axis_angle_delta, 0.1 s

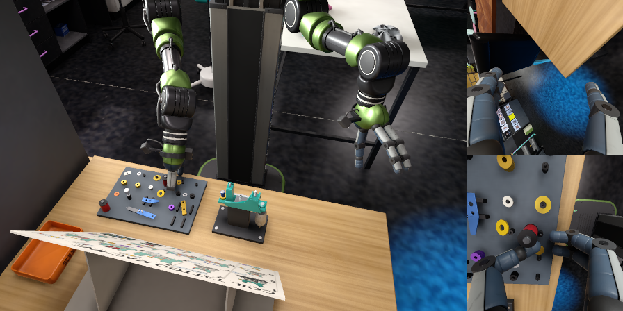R 442 -104 860, -3 -12 -99, -99 -16 5, 13, tips 0 -15 128, 12 14 131, -12 17 130. L 412 403 1009, 61 33 -72, -63 -34 -70, 126, tips 0 75 145, 12 -74 147, -12 -74 147. Base. Camera 952 165 1533, -68 -13 -72, -20 98 1

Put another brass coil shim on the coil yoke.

right position: 0.0 -0.1 0.5; rotation: -0.41 0.91 -0.01 0.2; gripper: 2.0; thumb: 0.0 -0.6 0.3; index: 0.0 0.0 0.0; middle: 0.0 0.1 0.0
left position: 0.1 0.0 0.0; index: 0.0 0.0 0.0; middle: 0.0 0.0 0.0
base: 0.0 0.0 0.0
